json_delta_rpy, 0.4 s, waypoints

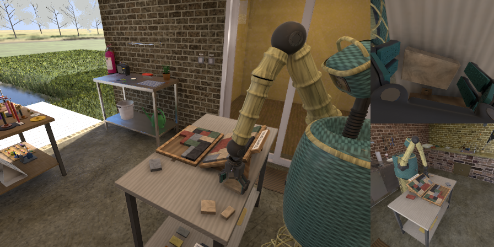R 423 16 26, -1 -5 -100, 99 -15 0, 110. Base. Camera 192 806 756, 49 -76 -43, -84 -54 -1

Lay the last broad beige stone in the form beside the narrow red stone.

{"arm": {"position": {"x": 0.1, "y": -0.1, "z": -5.1}, "rotation": {"roll": 0.0, "pitch": -0.1, "yaw": 0.0}}}
